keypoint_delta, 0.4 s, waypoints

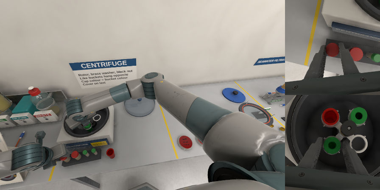R -336 629 358, -24 93 26, 73 0 68, 51. L -416 664 188, -15 95 27, 87 0 50, 32. Base. Head -18 46. Camera 748, 0 72 69, 100 0 0

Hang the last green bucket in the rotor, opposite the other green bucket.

R501496500498500500498500500 L489440504494499496507499506
